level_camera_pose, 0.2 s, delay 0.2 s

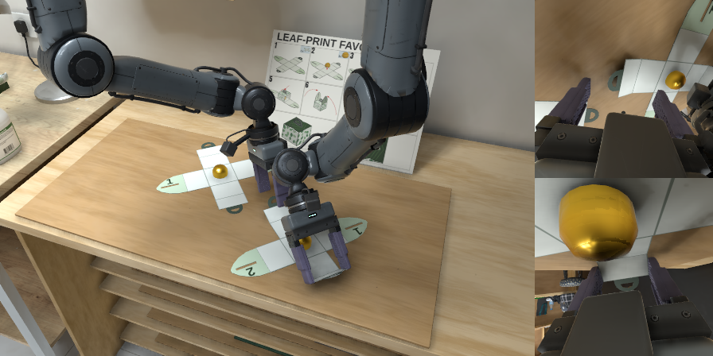R 99 692 563, 31 68 -67, 91 0 42, 69. L 0 667 762, 14 94 -31, 40 -34 -85, 94. Base. Camera 724, -1 63 77, 100 2 0
R525673391531568433591500542069 L500667440514594469540466415094 B500500500

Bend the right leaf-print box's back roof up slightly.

R525673391531568433591500542080
